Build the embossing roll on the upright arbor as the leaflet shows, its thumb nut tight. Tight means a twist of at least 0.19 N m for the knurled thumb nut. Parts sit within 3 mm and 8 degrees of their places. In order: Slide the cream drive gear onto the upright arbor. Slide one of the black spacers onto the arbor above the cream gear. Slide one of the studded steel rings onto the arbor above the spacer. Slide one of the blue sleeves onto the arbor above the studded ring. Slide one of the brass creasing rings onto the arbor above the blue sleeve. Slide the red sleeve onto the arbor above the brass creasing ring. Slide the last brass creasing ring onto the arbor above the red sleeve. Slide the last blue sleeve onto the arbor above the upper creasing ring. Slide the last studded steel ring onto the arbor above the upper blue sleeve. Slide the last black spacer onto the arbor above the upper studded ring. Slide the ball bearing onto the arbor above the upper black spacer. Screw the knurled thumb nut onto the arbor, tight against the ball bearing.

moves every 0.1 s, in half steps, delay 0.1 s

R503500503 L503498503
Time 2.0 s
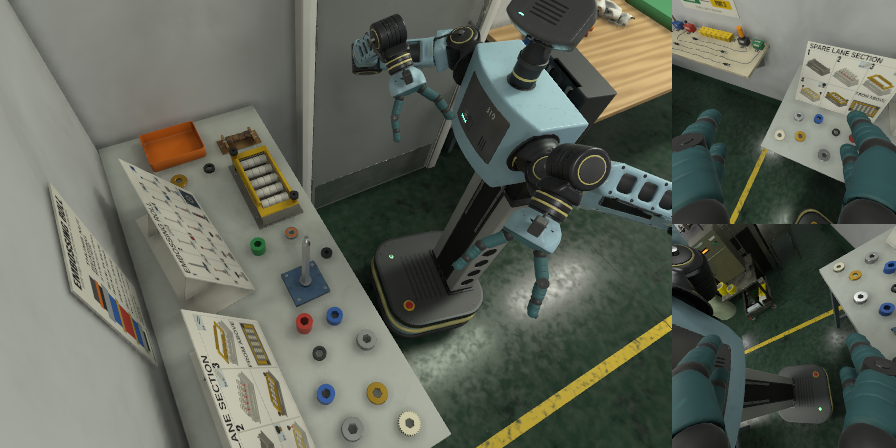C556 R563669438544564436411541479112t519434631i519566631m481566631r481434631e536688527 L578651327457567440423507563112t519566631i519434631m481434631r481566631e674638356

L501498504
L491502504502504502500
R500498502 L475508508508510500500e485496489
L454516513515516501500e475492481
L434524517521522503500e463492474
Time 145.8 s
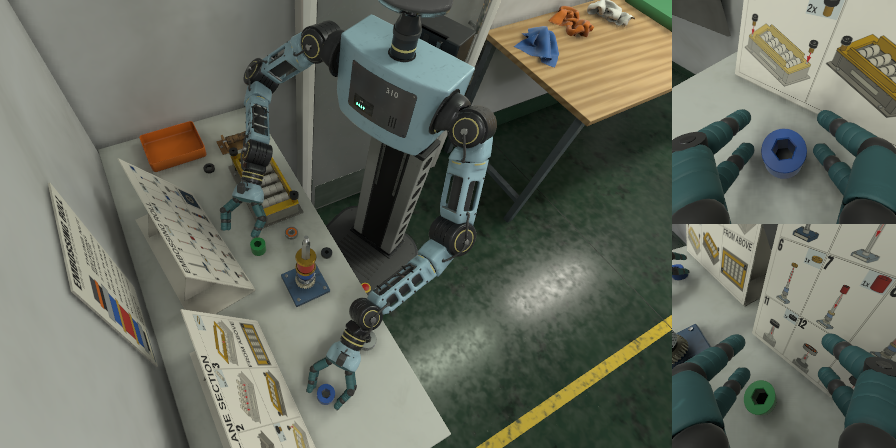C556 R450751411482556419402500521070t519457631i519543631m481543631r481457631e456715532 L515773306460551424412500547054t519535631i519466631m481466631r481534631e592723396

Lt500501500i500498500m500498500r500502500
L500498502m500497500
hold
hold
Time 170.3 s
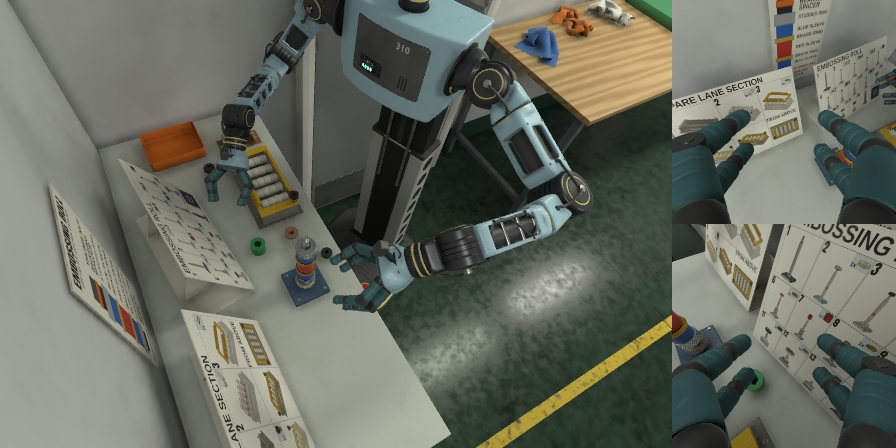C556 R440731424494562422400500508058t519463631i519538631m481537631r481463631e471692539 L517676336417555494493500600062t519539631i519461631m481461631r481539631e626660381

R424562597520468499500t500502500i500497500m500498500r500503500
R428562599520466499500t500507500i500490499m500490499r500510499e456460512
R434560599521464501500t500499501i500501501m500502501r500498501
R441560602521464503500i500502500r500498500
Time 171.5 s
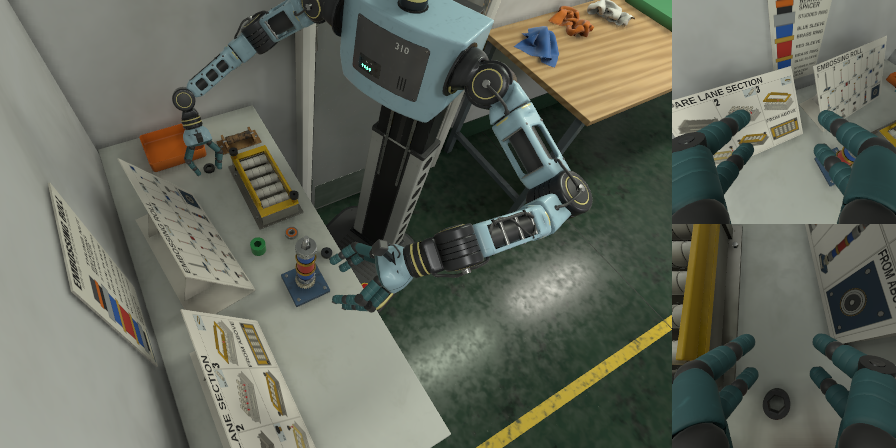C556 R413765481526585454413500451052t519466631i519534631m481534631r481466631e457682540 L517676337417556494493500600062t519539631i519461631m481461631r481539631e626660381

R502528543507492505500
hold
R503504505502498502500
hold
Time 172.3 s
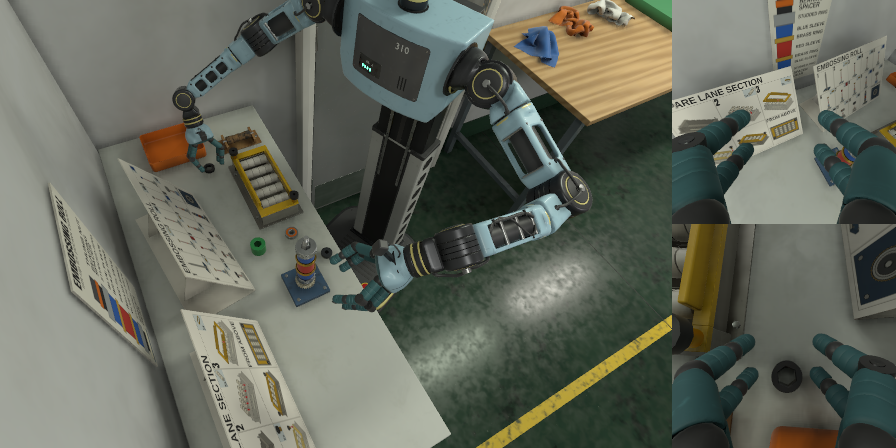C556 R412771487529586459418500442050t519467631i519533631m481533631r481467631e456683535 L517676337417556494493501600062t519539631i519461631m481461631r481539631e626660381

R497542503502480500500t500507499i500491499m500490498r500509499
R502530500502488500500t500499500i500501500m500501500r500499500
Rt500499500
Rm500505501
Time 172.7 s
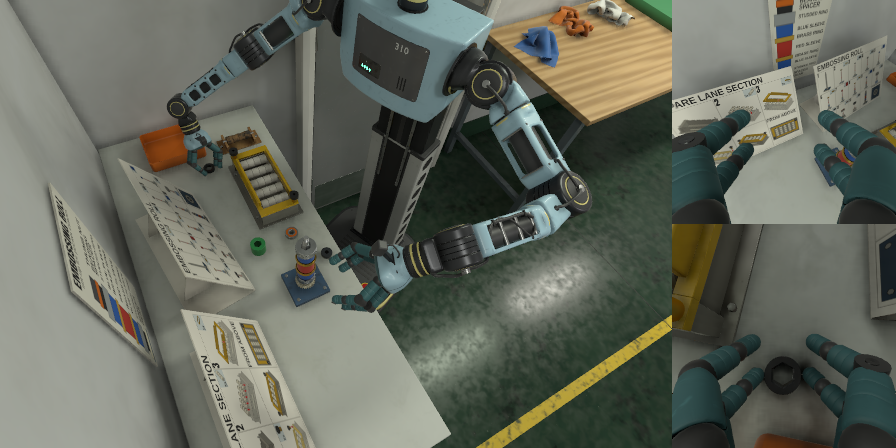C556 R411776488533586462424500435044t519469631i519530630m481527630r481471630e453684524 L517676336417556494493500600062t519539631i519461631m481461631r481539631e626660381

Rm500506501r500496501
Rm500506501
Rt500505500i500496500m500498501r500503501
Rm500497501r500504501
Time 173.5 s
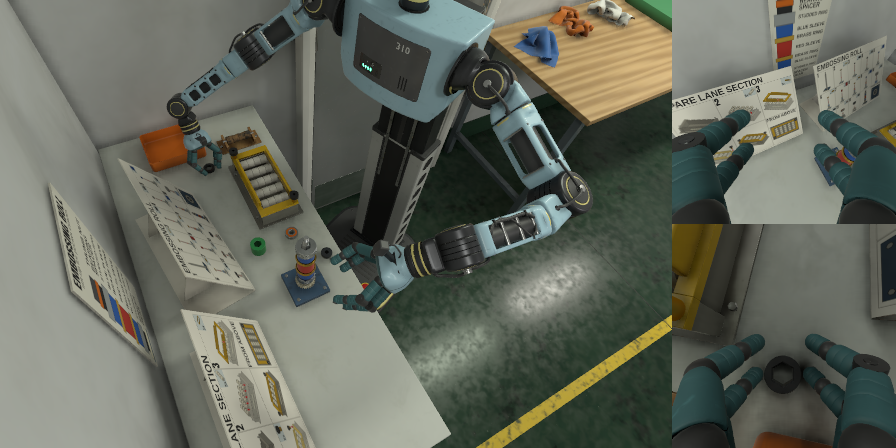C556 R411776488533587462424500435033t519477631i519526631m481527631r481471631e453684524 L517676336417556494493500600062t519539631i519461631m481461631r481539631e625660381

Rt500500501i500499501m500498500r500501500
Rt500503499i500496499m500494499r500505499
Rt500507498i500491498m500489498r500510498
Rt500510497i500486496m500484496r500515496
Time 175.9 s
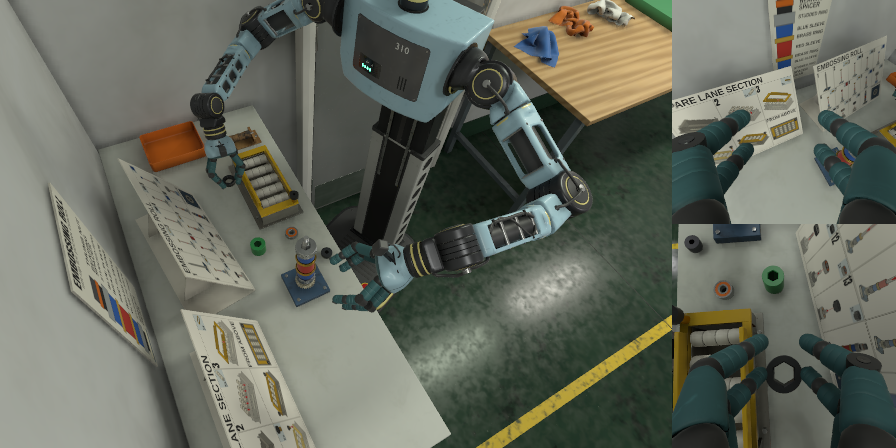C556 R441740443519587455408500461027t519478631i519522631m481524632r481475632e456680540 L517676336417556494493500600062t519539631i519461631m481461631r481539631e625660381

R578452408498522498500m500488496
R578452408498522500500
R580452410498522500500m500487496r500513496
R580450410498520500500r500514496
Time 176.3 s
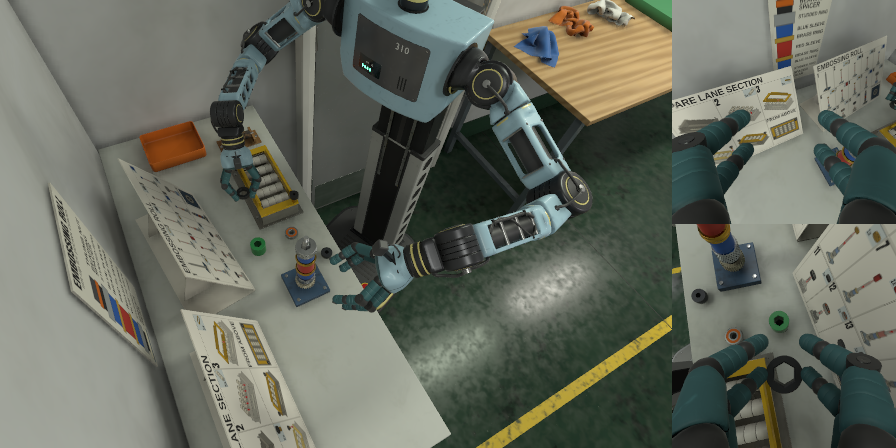C556 R455732426513587452403500474027t519478631i519522631m481524631r481476631e458688528 L517676336417556494493500600062t519539631i519461631m481461631r481539631e626660381

R580448412498520500500m500486496
R581448414498520500500
R583448413498520500500m500485495r500515495
R585448415500518500500
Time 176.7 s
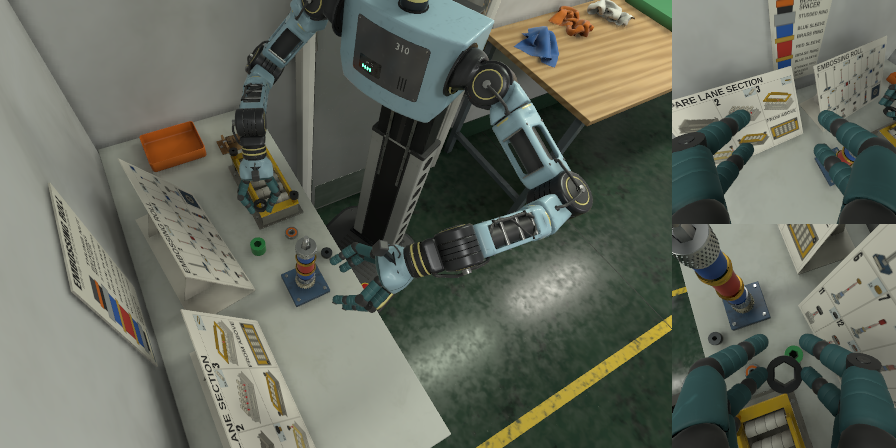C556 R469723410506587451401500487027t519478631i519522631m481524631r481476631e463694511 L517676336417556494493500600062t519539631i519461631m481461631r481539631e626660381

R586448417500518500500m500484495
R586446419498516500500r500516495
R585446423498516500500
R585448425498514500500m500483495e544482398
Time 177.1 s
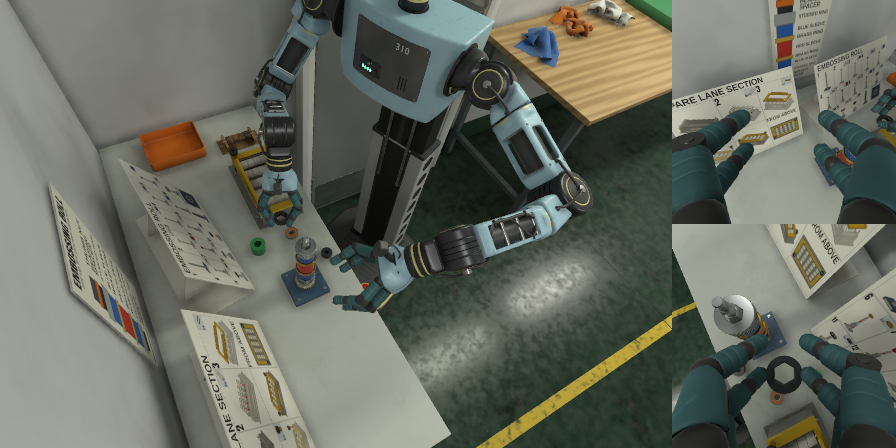C556 R485713394501587451400499497027t519478631i519522631m481524631r481476631e471695491 L517676336417556494493500600062t519539631i519461631m481461631r481539631e626660381

R582454428500512500500r500517495e544476404
R566472440500510500500m500482495
R547490454
R525502476498504498500r500518494
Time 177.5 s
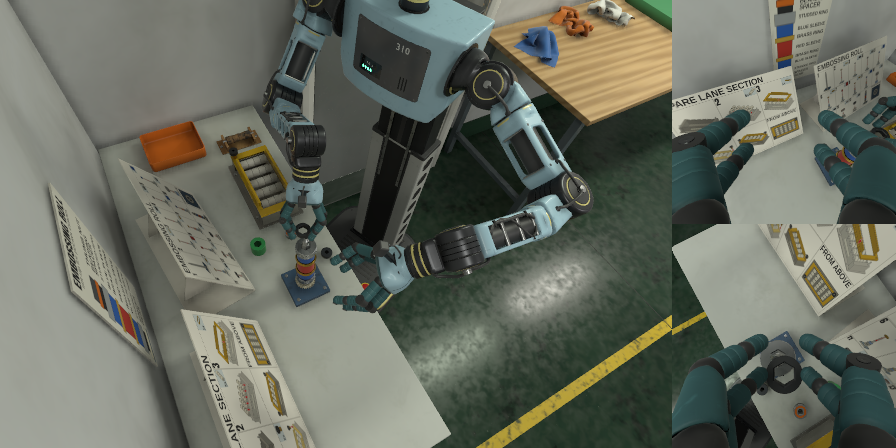C556 R497708382497587451400499504027t519478631i519522631m481524631r481476631e478691477 L517676336417556494493500600062t519539631i519461631m481461631r481539631e626660381

R508502492m500481494
Rr500519494
hold
Rm500480494
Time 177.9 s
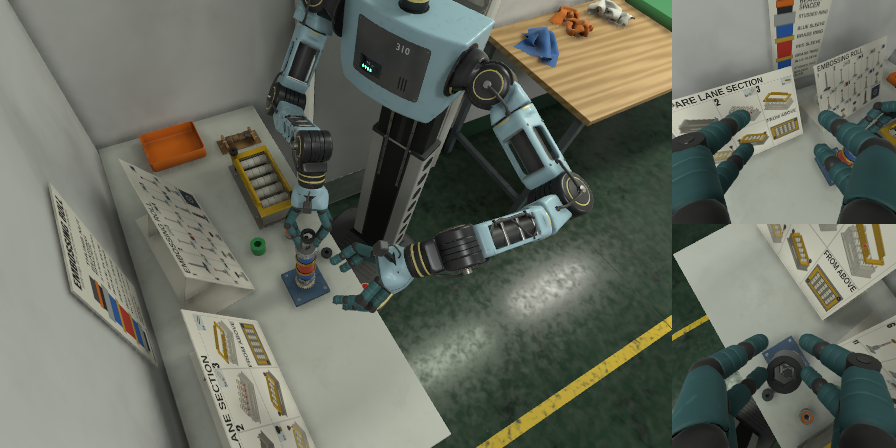C556 R498708381498587450400500505027t519478631i519522631m481524631r481476631e479691476 L517676336417556494493500600062t519539631i519461631m481461631r481539631e626660381

Rr500520494
Rm500479494
Rm500479493
R497500505r500521493
Rm500479493
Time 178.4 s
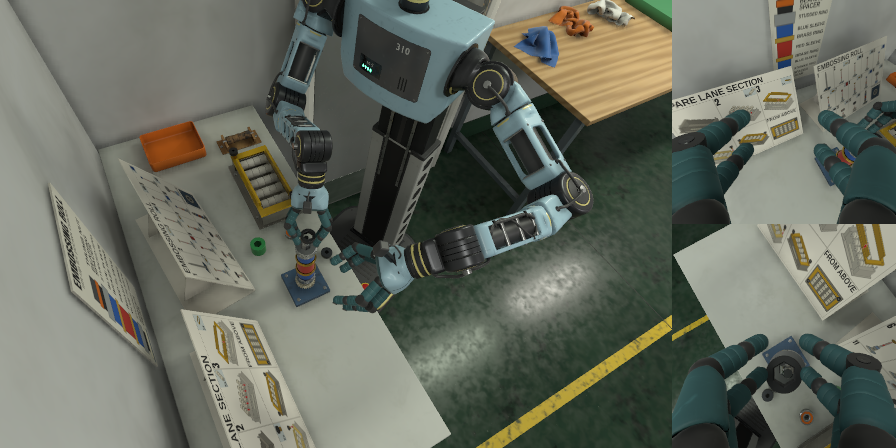C556 R498708381498587450400500505027t519478631i519522631m481524632r481476632e479691476 L517676336417556494493500600062t519539631i519461631m481461631r481539631e626660381

Rm500478493r500522493
hold
Rm500478492r500522492
Rr500523492
R499506504t500497500i500503500m500480493r500520493
R497522505
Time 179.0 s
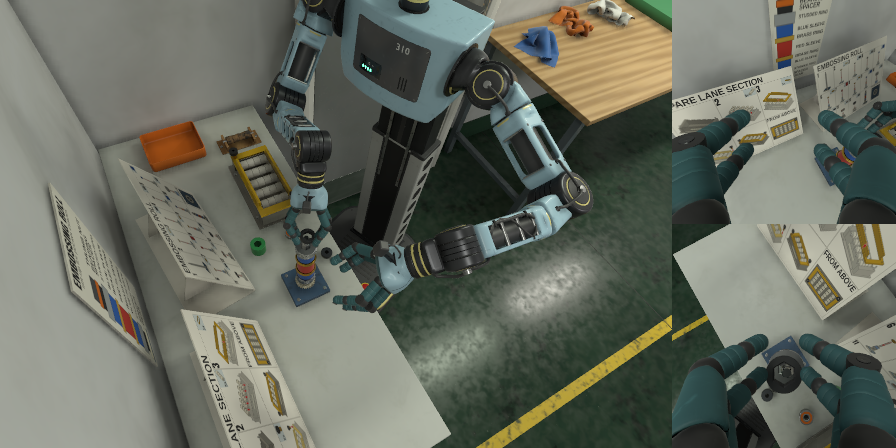C556 R498709381498587450400500505028t519478631i519522631m481524632r481476631e479691476 L517676336417556494493500600062t519539631i519461631m481461631r481539631e626660381

R495534505
R497538503
R498536502m500481492r500520492
R499536504
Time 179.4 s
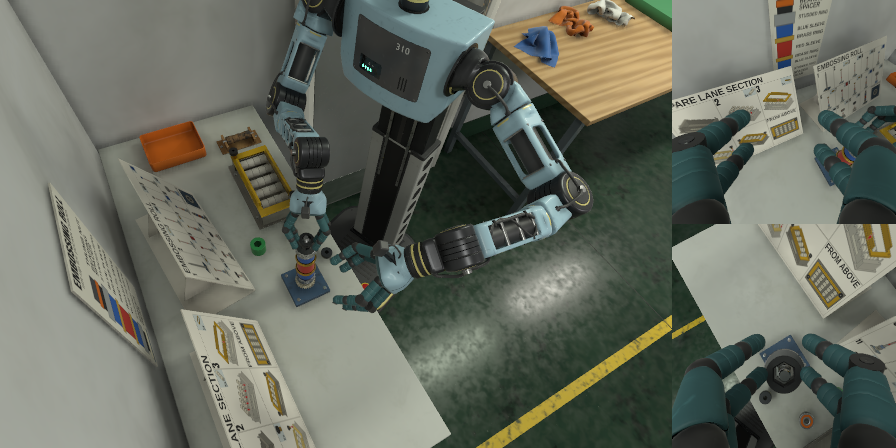C556 R497715381498587450400500505033t519475631i519525631m481524631r481476631e479693478 L517676336417556494493500600062t519539631i519461631m481461631r481539631e626660381

R501528504
R501516504
Rr500519493
hold
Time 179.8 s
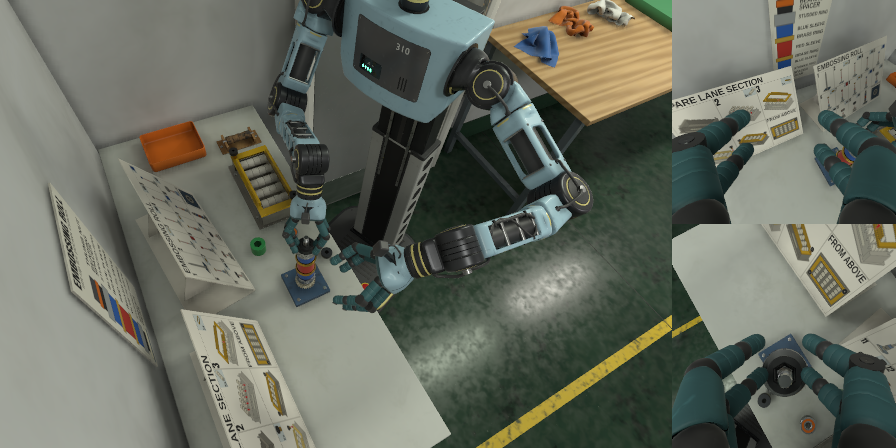C556 R497719381498587450400500505033t519475631i519525631m481524631r481476631e480694480 L517676336417556494493500600062t519539631i519461631m481461631r481539631e626660381

hold
Rt500491500i500509500m500491496r500508496 Lt500497500i500504500m500504500r500496500
Rm500492497r500506497 Lt500493499i500511499m500511499r500488499
Ri500508500m500494497r500505497 Lt500497500i500505500m500505500r500495500
Rm500495498r500503498 Lt500501500i500499500m500499500r500501500
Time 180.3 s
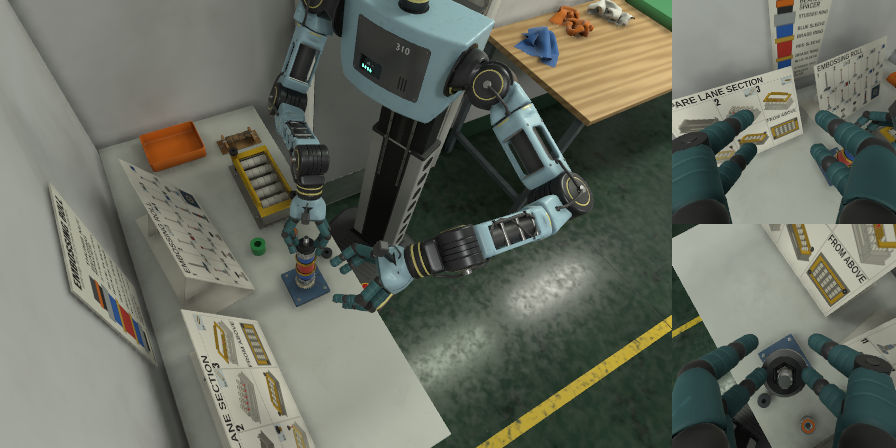C556 R497719381498587450400500505049t519467631i519532631m481525630r481476630e480694480 L517676336417556494493500600050t519534631i519468631m481468631r481532630e626660381

Rm500497499r500502499 Lt500502500
Rm500499499r500500499
Rm500500499r500498500
Rm500501500r500497501
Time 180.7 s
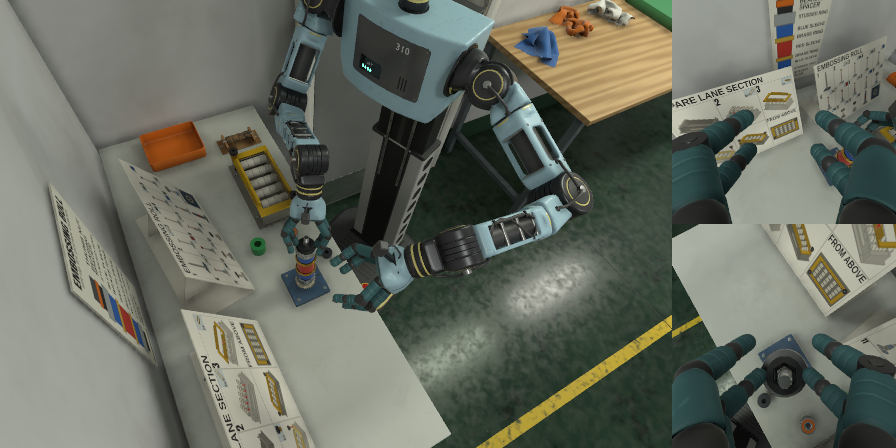C556 R497719381498587450400500505051t519466631i519534631m481526629r481474629e480694480 L517676336417556494493500600056t519536631i519464631m481464631r481536631e626660381

Rm500503501r500496501
Rm500504501r500494502
Rm500505501r500494501
Rm500505501r500495501
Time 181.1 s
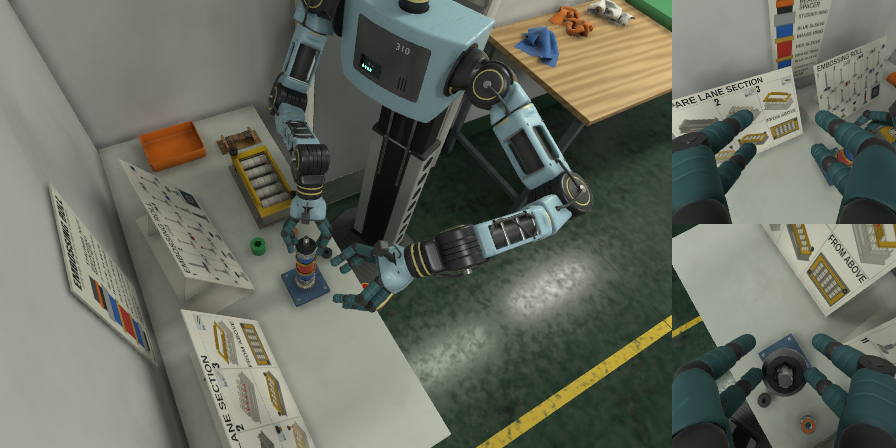C556 R497719381498587450400500505051t519466631i519534631m481530630r481469631e480694480 L517676336417556494493500600056t519536631i519464631m481464631r481536631e626660381

Rm500504501
R499498504
hold
Rm500501500
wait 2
R501488512496500501500 L497508515500502500500
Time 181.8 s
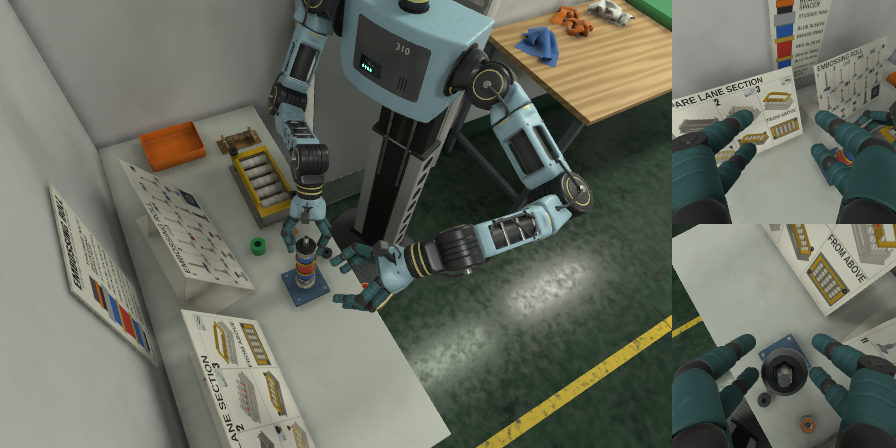C556 R497719381498587450400500505051t519466631i519534631m481534631r481466631e480694480 L517676336417556494493500600056t519536631i519464631m481464631r481536631e626660381

R500472529492502502500 L491524533500504500500
R491450541486506501500 L487542560500508500500
R472430541480510501500e472506537 L487554585500512500500
R444426531474512502500 L489560603500514500500
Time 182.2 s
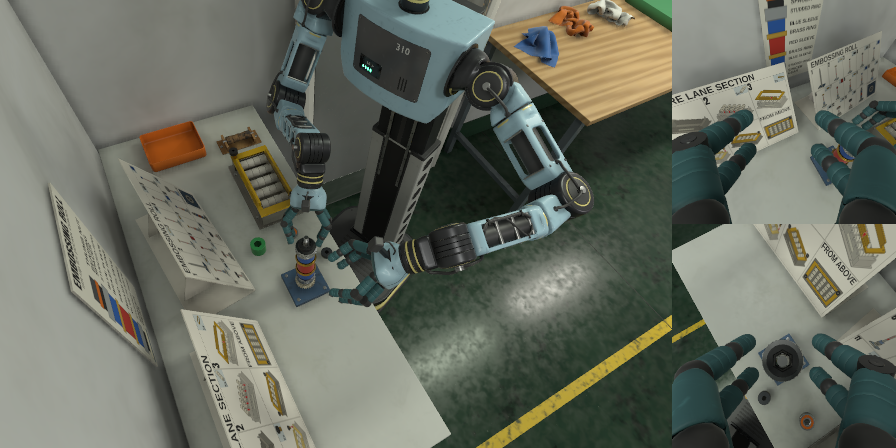C556 R496711387495583444400500508051t519466631i519534631m481534631r481466631e477696485 L515682345417556497497500600056t519536631i519464631m481464631r481536631e628661382

R414434518470514503500 L491560613500518500500
R391452507466516506500 L492558617500520500500
R379464499464516506500 L492554619500522500500
R374474498465516508500 L490552619500522502500
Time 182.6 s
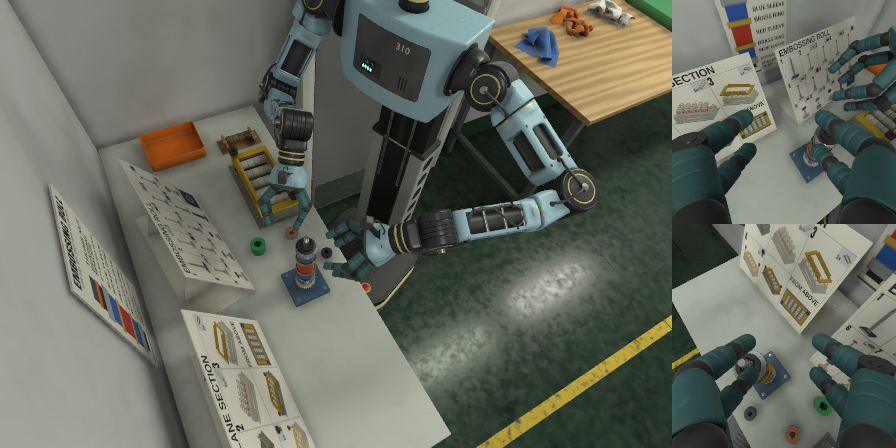C556 R478702388488570430401500517051t519466631i519534631m481534631r481466631e471696494 L514693365417556506508501600056t519536631i519464631m481464631r481536631e632662386

R373476500467516508500 L490554619500524502500
R371476501475514506500e464486541 L488556618502524500500
R371474501482508504500e457476526 L484558617502526500500
R373472500491504504500e452468513 L476562612500526500500
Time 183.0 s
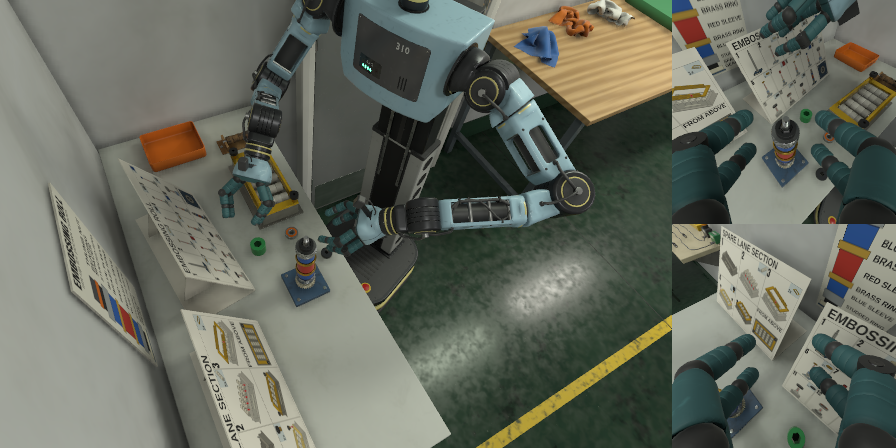C556 R455697387480557421403500524051t519466631i519534631m481534631r481466631e464694502 L511703386419555519522500597056t519536631i519464631m481464631r481536631e631667388

R375468502e452466505 L471568607500526500500
R390468503498502500500e457466500 L467574600500524500500
R411468506 L462580595500524500500
R442476505 L458584587500524500500
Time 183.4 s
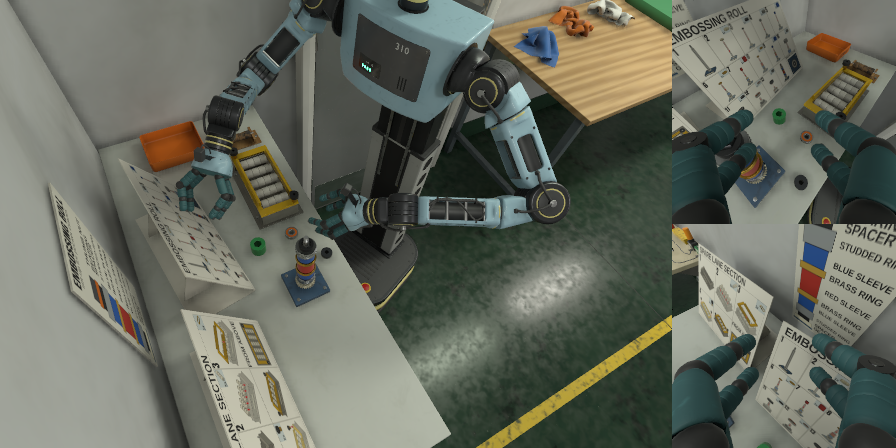C556 R435692387479556420403500525051t519466631i519534631m481534631r481466631e456688502 L505717404422555531537500593056t519536631i519464631m481464631r481536631e624679392

R470486505 L455590580500524500500
L454596570500522500500
L452602560500520500500
L452606552500520498500
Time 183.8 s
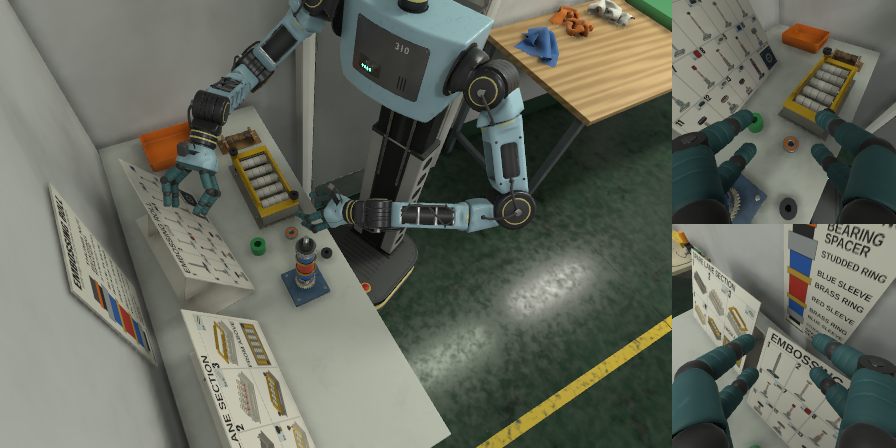C556 R431690387479556420403500525051t519466631i519534631m481534631r481466631e455686502 L497734418427554542550500586056t519536631i519464631m481464631r481536631e612690397

L451610544500518498500
L455612537498514498500
L460614530498510500500
L470606521498506498500
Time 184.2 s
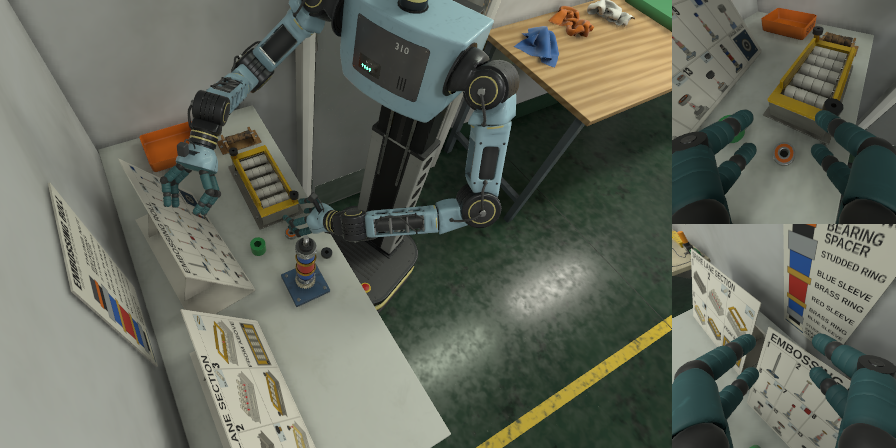C556 R431690387479556420403500525051t519466631i519534631m481534631r481466631e455686502 L488754426432554550559500581056t519536631i519464631m481464631r481536631e597698404

L480590513
L491562504
L497532503
hold
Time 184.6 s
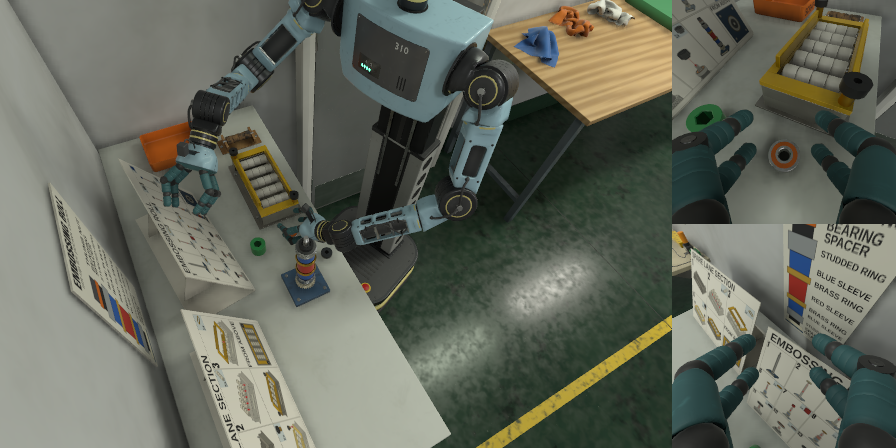C556 R431690387479556420403500525051t519466631i519534631m481534631r481466631e455686502 L485767427433554551560500580056t519536631i519464631m481464631r481536631e589701410

hold
L502498500500500500500
hold
R502498502
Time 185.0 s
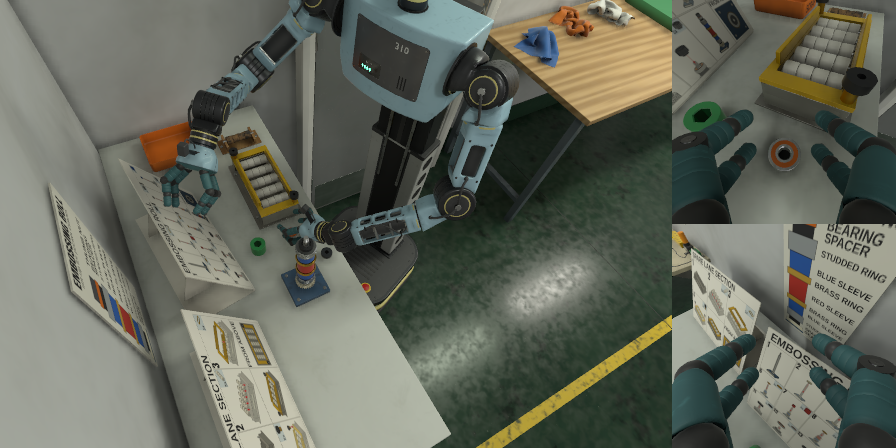C556 R431690387479556420403500525051t519466631i519534631m481534631r481466631e455686502 L485767427433555551560500580056t519536631i519464631m481464631r481536631e589701410

L502500500
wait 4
R504498499
hold
hold
hold
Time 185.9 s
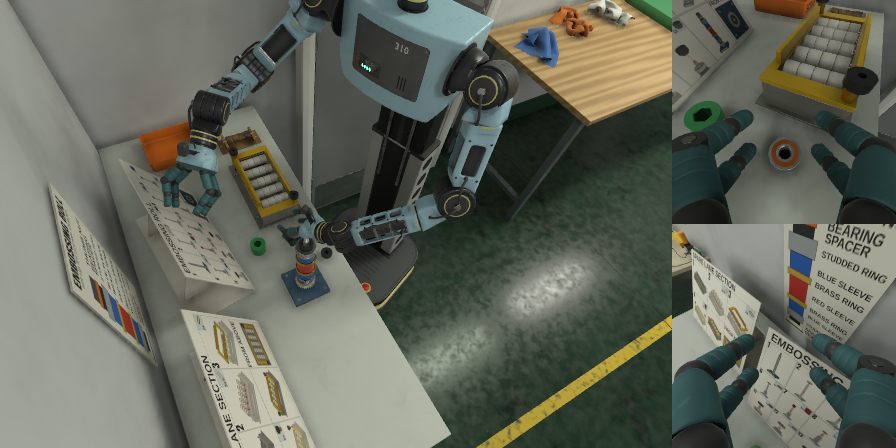C556 R431690387479556420403500525051t519466631i519534631m481534631r481466631e455686502 L485767427433555550560500580056t519536631i519464631m481464631r481536631e589701410

L501516504500496500500t500499500i500501500m500501500r500499500
L500534508500492500500t500495500i500508500m500508499r500493500
L498542509498490500500t500499500i500501500m500501500r500499500
L497540507498492500500t500493500i500510499m500510499r500490499
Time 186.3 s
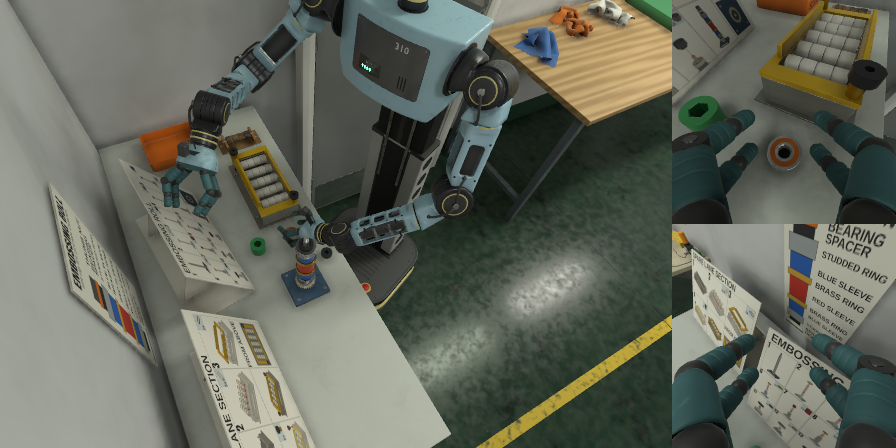C556 R431690387479556420403500525051t519466631i519534631m481534631r481466631e455686502 L485772428431554548557500582050t519533631i519468631m481468631r481532631e587702413

L499526504t500500501i500499500m500499500r500501500
Lt500501500m500498500
hold
hold
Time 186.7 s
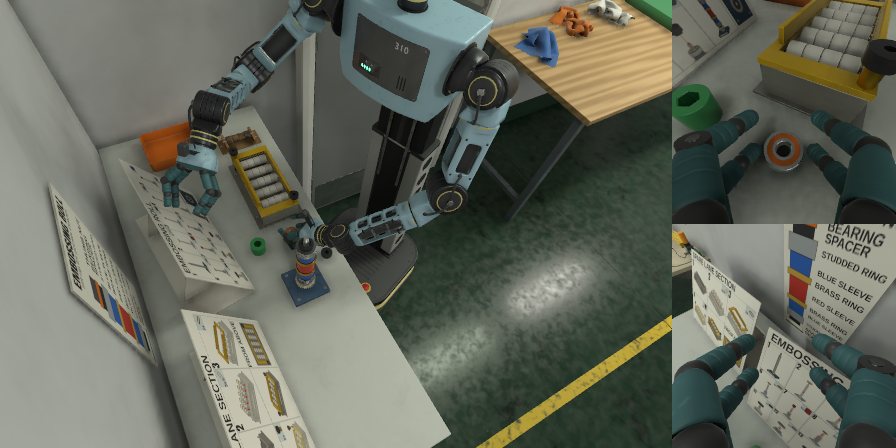C556 R431690387479556420403500525051t519466631i519534631m481534631r481466631e455686502 L485775428430554547556500583050t519534631i519467631m481467631r481533631e585702415

hold
Lt500495500i500505500m500505500r500495500
Lm500505500
Lt500495500
Lt500495500i500505500m500505500r500495500
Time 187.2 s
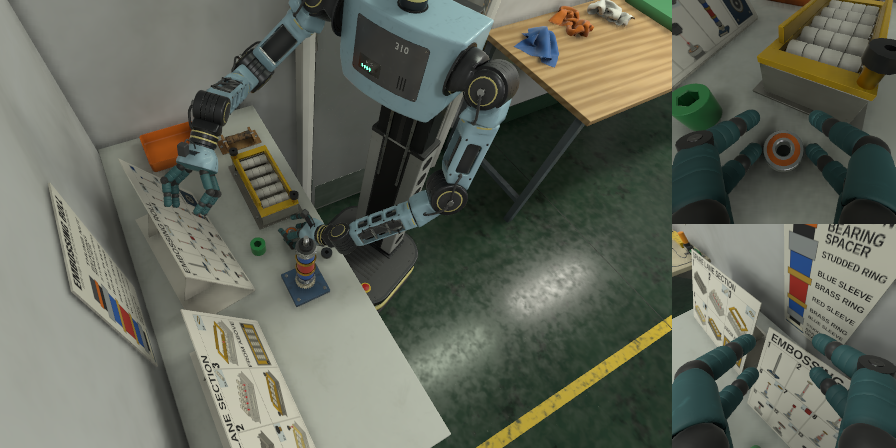C556 R431690387479556420403500525051t519466631i519534631m481534631r481466631e455686502 L485775429430555547556500583042t519529631i519471631m481471631r481529631e585702415

Lt500495500i500505500m500505500r500496500
Lt500499500i500502500m500502500r500499500
Lt500498499i500505499m500506499r500494499
Lt500495498i500510497m500512497r500488497
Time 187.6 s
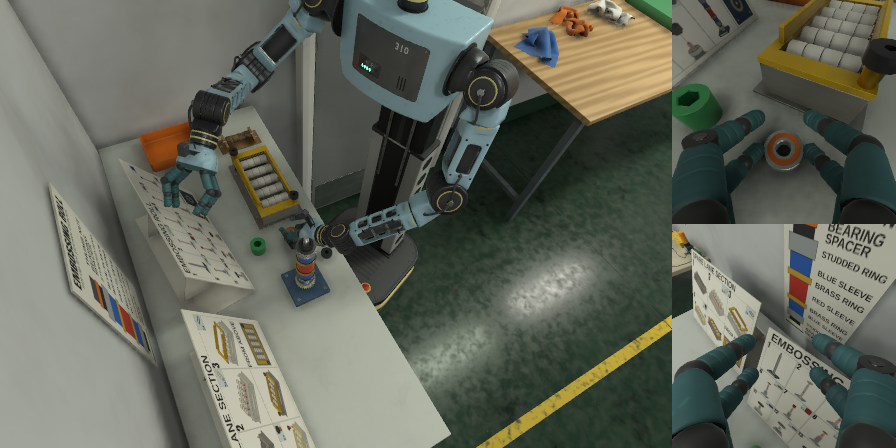C556 R431690387479556420403500525051t519466631i519534631m481534631r481466631e455686502 L485775428430555547556500583034t519526631i519475631m481472631r481527631e585702415

Lt500492498i500513496m500515496r500485496
hold
Lt500497499i500505498
Lt500505502i500490503m500503500r500498500
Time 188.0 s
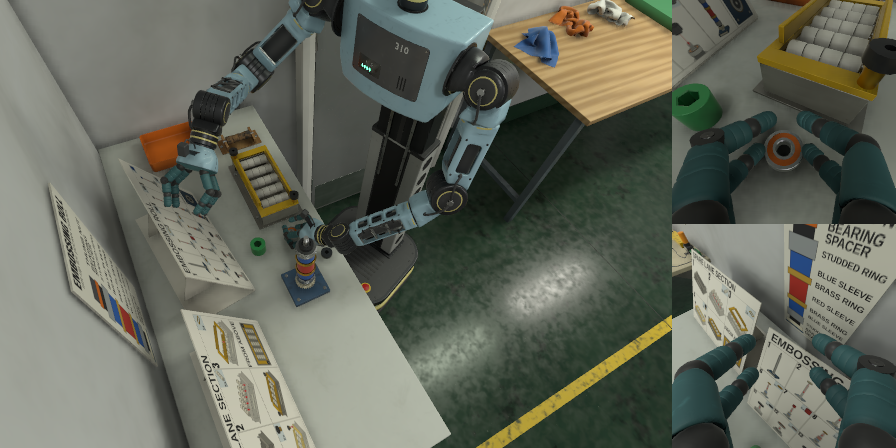C556 R431690387479556420403500525051t519466631i519534631m481534631r481466631e455686502 L485775428430555547556500583015t519518629i519487627m481474631r481526631e585702415

Li500489504
Lm500504500r500497500
Lm500505500r500496500
Lm500506499r500495500
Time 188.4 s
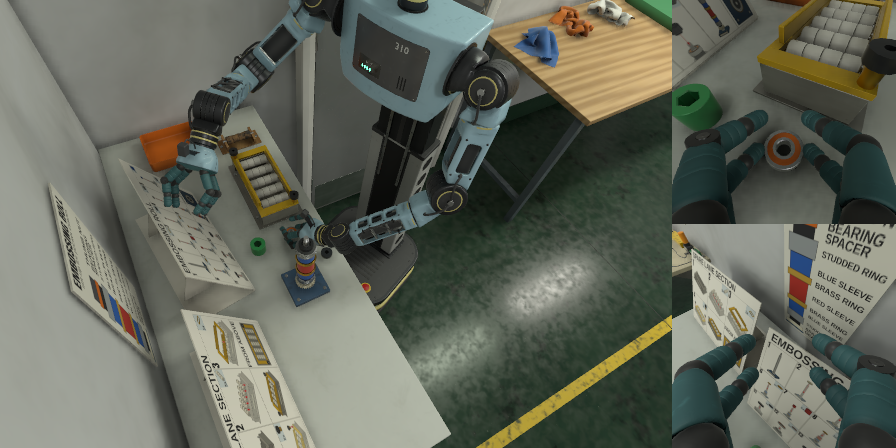C556 R431690387479556420403500525051t519466631i519534631m481534631r481466631e455686502 L485775428430555547556500583031t519524631i519477631m481473632r481527631e585702415

L502496500m500506499r500494500
L503474497500496500500m500507499
L507446494500492500500r500493499e544492469
L512412489500484502500m500508499e567484452
R504498501 L515388486500478502500r500492499e574476448
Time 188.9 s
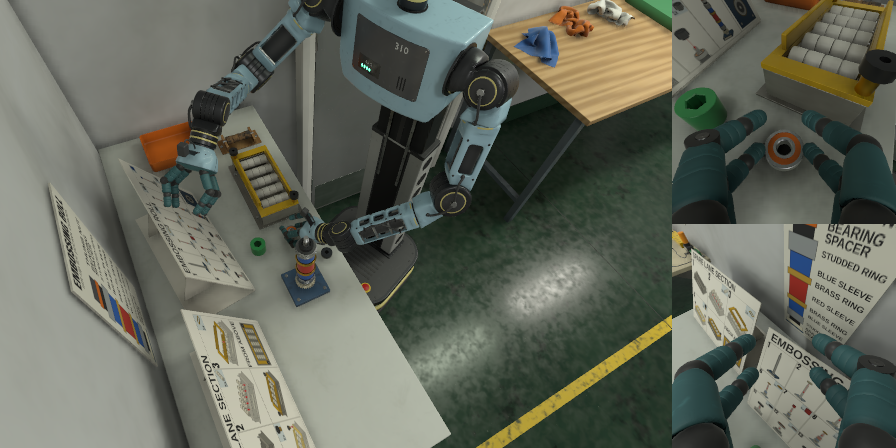C556 R431690387479556420403500525051t519466631i519534631m481534631r481466631e455686502 L485770427429555544553500585031t519524631i519476631m481474632r481527632e592701411

L516374482502474502500r500492498e575476458
L514370478503472503500m500508498r500491498
L512372471503470503500m500509498
L512374464502466502500r500490498
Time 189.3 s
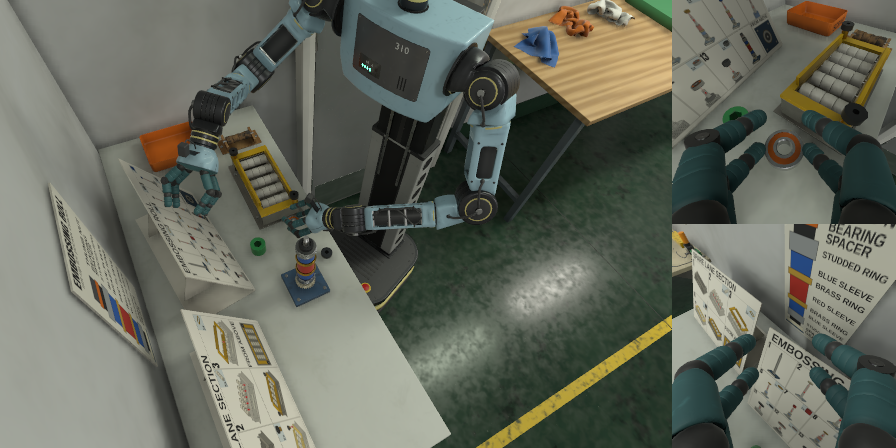C556 R431690387479556420403500525051t519466631i519534631m481534631r481466631e455686502 L487748423423555532538501592031t519524631i519476631m481474632r481527632e605698406

L513376456502464502500m500510497r500490497
L513380450500464502500
L515384441500464502500r500489497
L515390433500464500500m500511497r500489497
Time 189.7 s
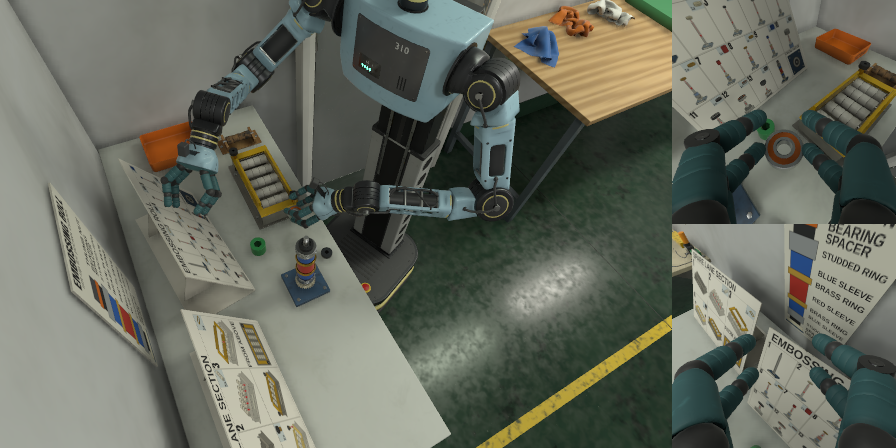C556 R431690387479556420403500525051t519466631i519534631m481534631r481466631e455686502 L489726415418554515518500598031t519524631i519476631m481474632r481526632e611698410

L519398422500466500500
L521408413500468500500m500512497r500488497
L527428402500470500500
L530450397498472502500m500513497r500488496
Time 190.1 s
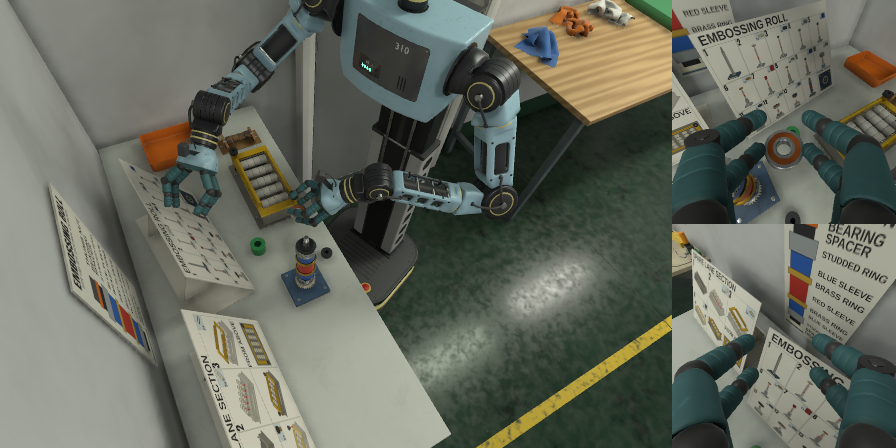C556 R431690387479556420403500525051t519466631i519534631m481534631r481466631e455686502 L492709400416555498498500600031t519524631i519476631m481474632r481526632e612697409

L528480409498478502500r500487496
L523504431500484500500m500513496e515486486
L513510460m500514496r500487496
L506506482
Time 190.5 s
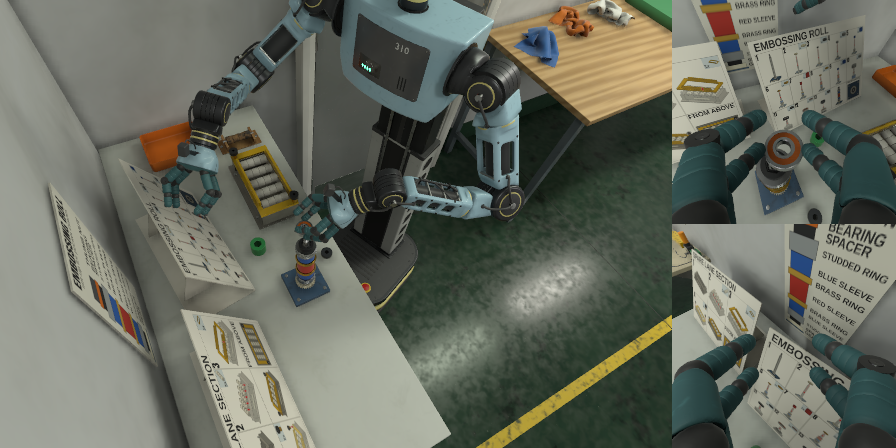C556 R432690387479556420403500525051t519466631i519534631m481534631r481466631e455686502 L497706385417554488486500599031t519524631i519476631m481474631r481526631e615695406

Lm500515496r500486496
hold
hold
L501512504498500500500t500503500i500497500m500513496r500488497
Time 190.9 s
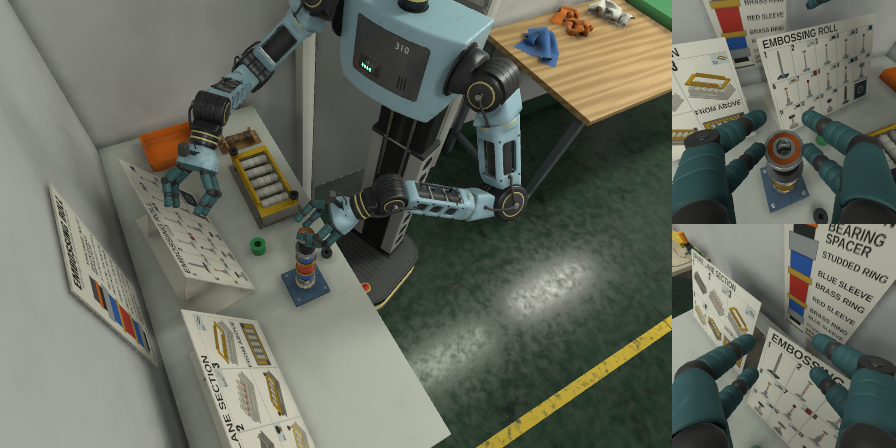C556 R431690387479556420403500525051t519466631i519534631m481534631r481466631e455686502 L497706384417554487485500599031t519524631i519476631m481474631r481526631e615695406

L501526506
L501534506
L501534504
L501530504
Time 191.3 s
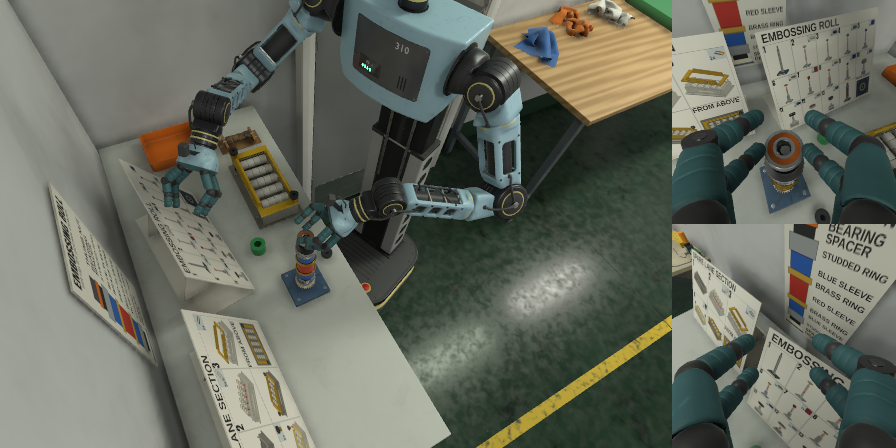C556 R431690387479556420403500525051t519466631i519534631m481534631r481466631e455686502 L497711384417554487485500599037t519527631i519474631m481474631r481526631e616696408

L502526502
L502516502r500488497
Lm500512496
L500502502r500488497
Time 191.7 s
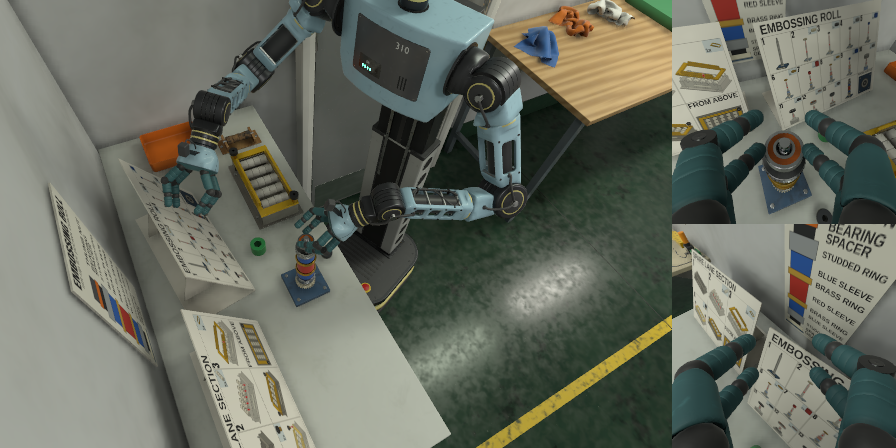C556 R432690387479556420403500525051t519466631i519534631m481534631r481466631e455686502 L497715384417554487485500599037t519527631i519473631m481474631r481526631e617696409

hold
hold
Lr500489497
Lt500506500i500494500m500506498r500495498
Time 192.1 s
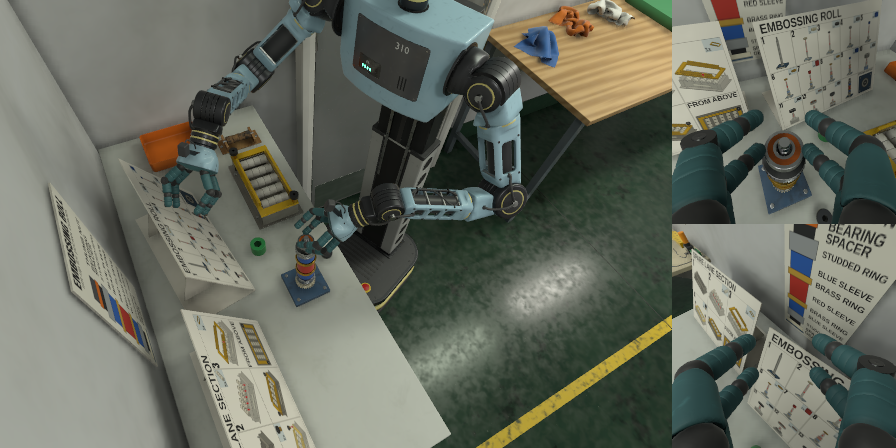C556 R431690387479556420403500525051t519466631i519534631m481534631r481466631e455686502 L497715384417554487485500599037t519527631i519473631m481474631r481526631e616696409

Lt500509500i500491500m500500499r500500498
Lm500498499r500502499
Lm500497500r500503499
Lt500502500i500497500m500496500r500504500
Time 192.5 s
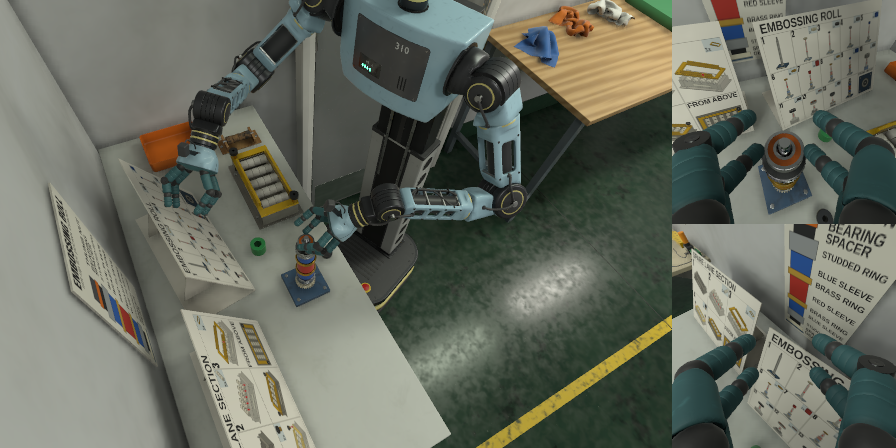C556 R431690387479556420403500525051t519466631i519534631m481534631r481466631e455686502 L497715384417554487485500599054t519535631i519465631m481472630r481529630e616696409

Lm500494501r500506501
Lm500493501r500506501
hold
hold
